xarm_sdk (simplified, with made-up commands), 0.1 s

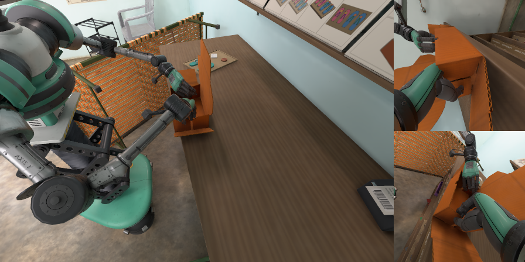R 507 -106 866, 13 13 -98, 12 98 14, 0, tips 15 38 124, 21 51 126, 5 52 125, -13 48 122, -28 49 110. L 571 99 838, 78 -13 -61, 14 99 -2, 0, tips 14 -40 121, 24 -56 120, 3 -53 115, -15 -80 123, -28 -83 109. Base. Camera 476 -617 1369, 10 66 -75, 98 -20 -4
right.set_servo_cartesian([506.7, -106.1, 866.3, 171.7, 6.3, 172.4])
right.set_gripper_position(0)
right.move_thumb(15.4, 38.0, 123.9)
right.move_index(20.8, 51.3, 125.5)
right.move_middle(4.5, 52.5, 125.2)
right.move_ring(-12.9, 47.8, 122.3)
right.move_little(-27.5, 49.1, 109.6)
left.set_servo_cartesian([570.8, 98.8, 837.7, -178.0, 52.3, 173.5])
left.set_gripper_position(0)
left.move_thumb(14.0, -40.4, 121.3)
left.move_index(23.5, -56.1, 120.2)
left.move_middle(2.7, -53.4, 115.4)
left.move_ring(-14.5, -80.0, 123.2)
left.move_little(-28.0, -82.8, 109.1)
base.move(0.0, 0.0, 0.0)

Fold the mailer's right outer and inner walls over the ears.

right.set_servo_cartesian([508.2, -106.4, 867.9, 171.8, 6.2, 172.2])
right.move_thumb(15.4, 37.4, 123.8)
right.move_index(20.6, 52.1, 125.6)
right.move_middle(4.5, 53.4, 125.2)
right.move_ring(-12.8, 48.9, 122.3)
right.move_little(-27.7, 49.7, 109.6)
left.set_servo_cartesian([569.9, 98.6, 828.9, -178.0, 53.0, 173.0])
left.move_thumb(18.8, -58.0, 113.6)
left.move_index(22.6, -51.1, 118.0)
left.move_middle(4.6, -45.9, 111.9)
left.move_ring(-14.4, -79.9, 123.2)
left.move_little(-28.0, -83.0, 109.1)
